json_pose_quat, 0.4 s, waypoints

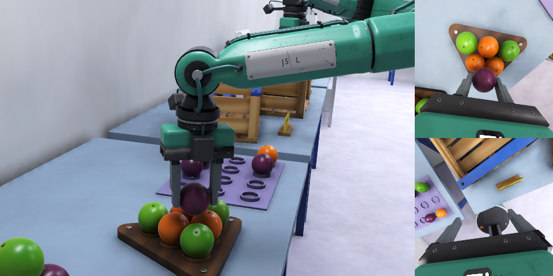R 576 52 265, 0 0 -100, 0 -100 0, 110. L 442 829 107, 0 0 -100, -72 -69 0, 52. Camera 70 1473 415, 46 -85 -27, -87 -49 4
{"right": {"position": [0.576, 0.052, 0.265], "rotation": [0.001, 1.000, 0.000, -0.001], "gripper": 0.110}, "left": {"position": [0.442, 0.829, 0.107], "rotation": [0.000, 0.920, -0.392, -0.001], "gripper": 0.052}}

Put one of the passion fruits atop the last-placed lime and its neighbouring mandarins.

{"right": {"rotation": [0.000, 1.000, 0.000, -0.001]}, "left": {"position": [0.442, 0.828, 0.095], "rotation": [0.001, 0.920, -0.392, 0.000], "gripper": 0.063}}
